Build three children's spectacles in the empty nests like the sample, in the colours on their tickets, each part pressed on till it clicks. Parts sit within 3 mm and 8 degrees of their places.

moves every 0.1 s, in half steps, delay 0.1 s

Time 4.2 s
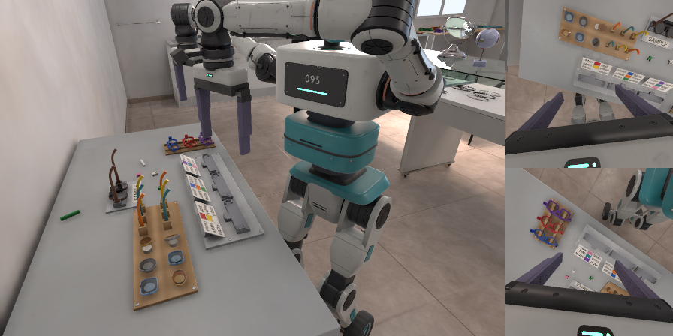C529 R446574502500600500569500427128e468518573 L479573413500600500431500572128e549508386

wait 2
R495500502500504500500
R488500508499510502500
R482500512497518501500
R476500516497526503500
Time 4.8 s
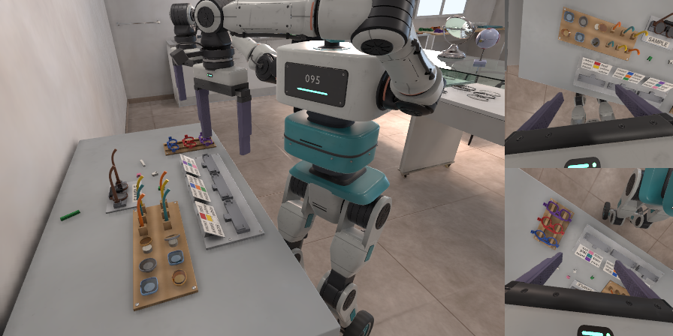C529 R445574503499600500566500425128e468519574 L479573413500600500431500572128e549508386

R469502522497532503500e512508514
R462502527497536503500e514510517
R460504533497542503500e514516519
R456508538495546502500e514522519
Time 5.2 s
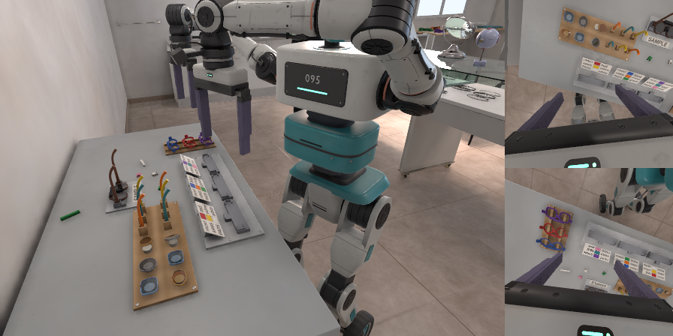C529 R438574508497600497547499412128e470522577 L479572413500600500431500572128e549508386

R454512541495550502500e514524519
R454516546496554500500e510526517
R455520550496556500500e510530517
R456526553496558500500e510534517
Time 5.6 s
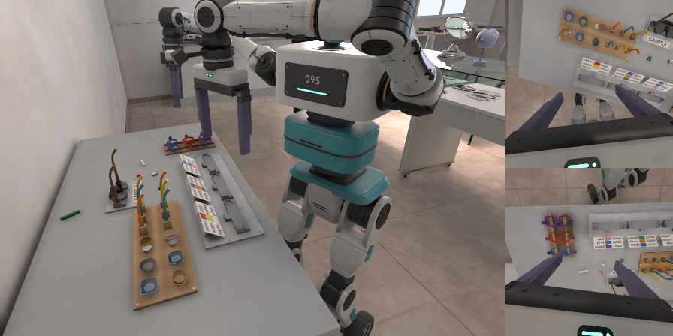C529 R428577517495600494510494401128e473527581 L479572413500600500431500572128e549509386

R458532552496558498500e508536517
R463536551497556497500e503538512
R465538552498556495500e501538509
R468542549500554496500e499536506
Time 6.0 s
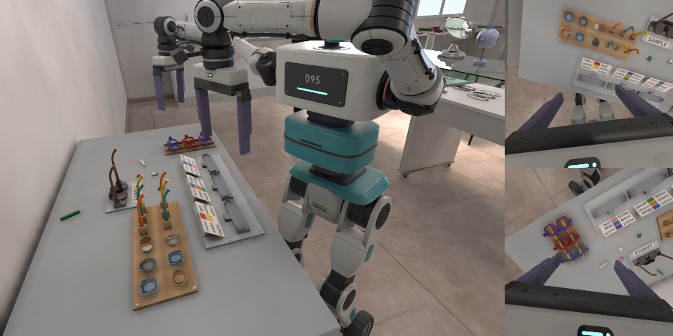C529 R419584528494600492466491407128e475535585 L479572413500600500431500572128e549508386

R472544545502552496500e499538506
R476544542502550494500e497532503
R480544537502546494500e494528499
R482544532502540494500e494530499
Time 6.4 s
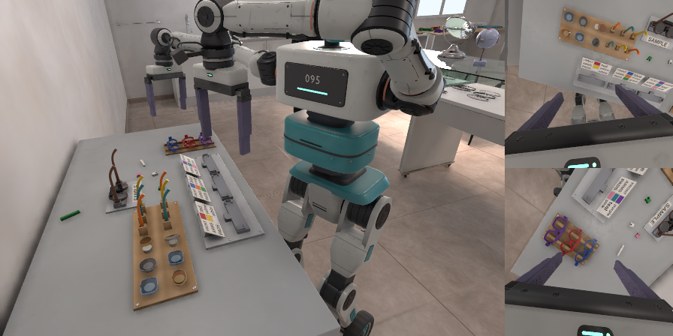C529 R412593539495600494431493428128e474543586 L479572413500600500431500572128e549508386

R484540528502536494500e494528499
R487536525503534497500e496524500
R491530522503530497500e496518500
R492526518503524497500e494514499
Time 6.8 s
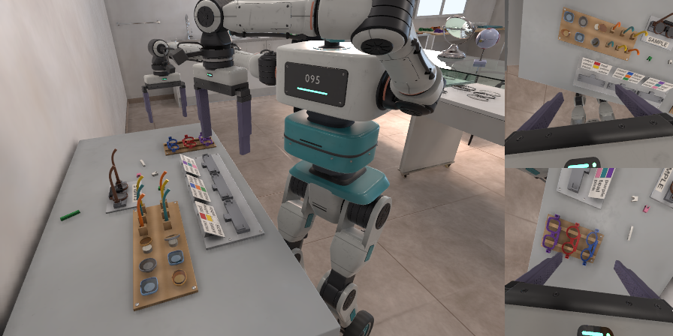C529 R409602545498600497412497452128e473549586 L479572413500600500431500572128e549508386

R494522513503518497500e494512498 Le497502501
R494514508503514499500e495508496
R495508507503508499500e497506497
hold
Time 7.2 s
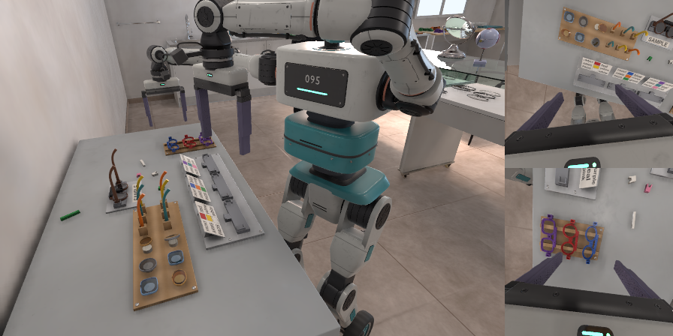C529 R407607548500600499406500466128e472552585 L479572413500600500431500572128e549509386

R500502500
hold
hold
R500518500499502502460 L523500488
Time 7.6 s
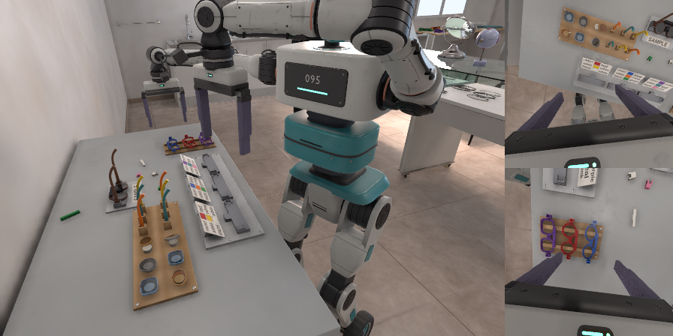C529 R407608549500600500406500467128e472552585 L479573413500600500431500572128e549509386

R501538503499502502460 L547502472
R502546501500500500460 L567500461500498500500
R501546498 L578502455500494500500e574492454
R500542500 L583502453500490500500e584492456
